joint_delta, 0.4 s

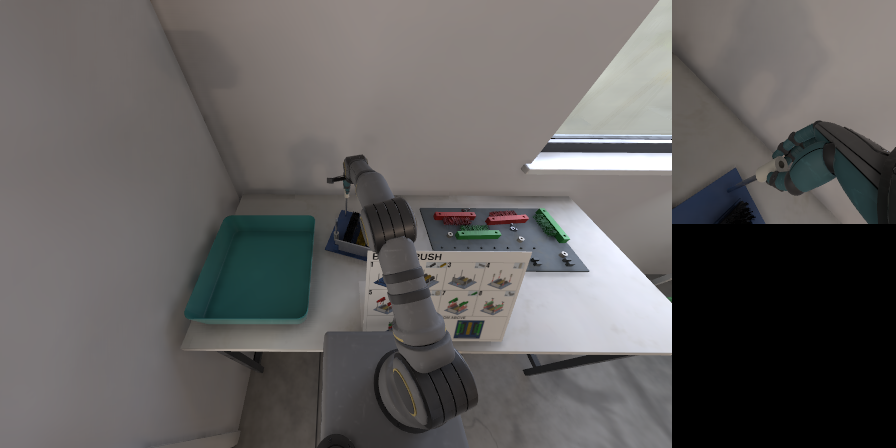R joints -19 52 -14 62 6 29 10, 685 115 167, 3 2 -100, 100 -1 3, 13, tips 12 26 105, 20 52 105, 5 51 105. Torso joints 581. Base. Head 0 50. Camera 17 159 749, 64 0 -77, 0 -100 0

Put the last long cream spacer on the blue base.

R681554714523610418351487t500506498i500497499m501497498
